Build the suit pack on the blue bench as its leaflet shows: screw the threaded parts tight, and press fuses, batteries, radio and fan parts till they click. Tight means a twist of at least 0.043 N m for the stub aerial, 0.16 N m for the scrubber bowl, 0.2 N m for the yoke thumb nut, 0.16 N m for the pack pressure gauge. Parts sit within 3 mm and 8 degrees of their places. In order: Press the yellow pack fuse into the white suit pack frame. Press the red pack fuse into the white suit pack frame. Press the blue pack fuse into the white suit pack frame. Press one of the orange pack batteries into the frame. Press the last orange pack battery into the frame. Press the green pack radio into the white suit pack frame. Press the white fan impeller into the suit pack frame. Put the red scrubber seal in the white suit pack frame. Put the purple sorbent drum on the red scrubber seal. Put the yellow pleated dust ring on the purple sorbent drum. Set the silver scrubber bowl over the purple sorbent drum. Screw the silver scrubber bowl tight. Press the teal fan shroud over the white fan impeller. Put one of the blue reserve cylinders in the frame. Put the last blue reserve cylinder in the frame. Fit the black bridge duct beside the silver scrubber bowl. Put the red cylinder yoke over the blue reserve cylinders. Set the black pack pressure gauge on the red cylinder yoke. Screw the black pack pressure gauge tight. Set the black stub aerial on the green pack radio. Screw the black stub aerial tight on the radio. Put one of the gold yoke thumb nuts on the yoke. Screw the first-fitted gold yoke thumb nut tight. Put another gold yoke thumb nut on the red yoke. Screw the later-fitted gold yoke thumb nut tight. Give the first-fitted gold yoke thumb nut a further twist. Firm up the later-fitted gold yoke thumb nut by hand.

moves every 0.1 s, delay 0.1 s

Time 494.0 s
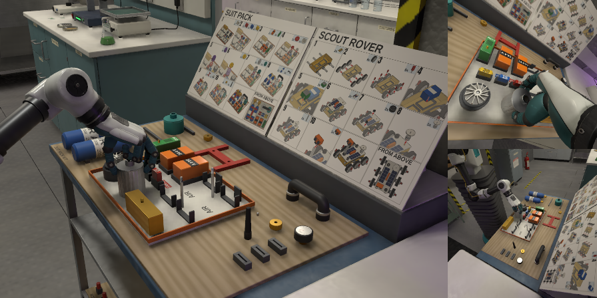C524 R448618485499600500598501519052t515513624i524580625m506581625r491541558l479540552e371596426

hold
hold
R498498500500511500500t502526496i499488499m499486497r500502499l500501499
R499498500500527500500t502527495i499487499m499485497
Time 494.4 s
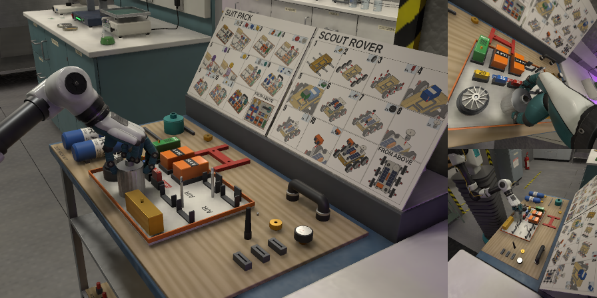C524 R448618485500600500598500517052t515513624i524580625m507580625r490541556l478541551e370596427

R499497500500528499500t501530494i498484498m499483496
R498497500499515499500m500483496
hold
hold
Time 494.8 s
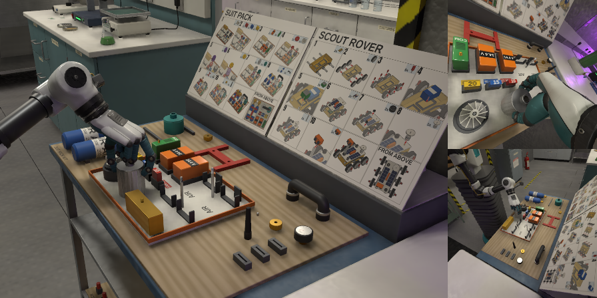C524 R448618485500600500599500486052t514513624i524579626m506580626r490543556l478542551e368595435

R499498499500517500500
R499498499500532500500t504530494
R498498500500525500500
hold
